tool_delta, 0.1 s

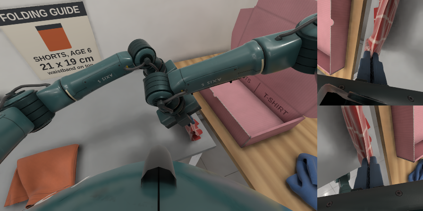R 102 415 281, 49 85 17, 81 -52 27, 2. L 57 398 397, 48 86 18, -81 52 -28, 3. Base. Head 0 50. Camera 1315, 0 77 64, 100 0 0

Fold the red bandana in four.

R499480500497500500501 L500522503503500500501
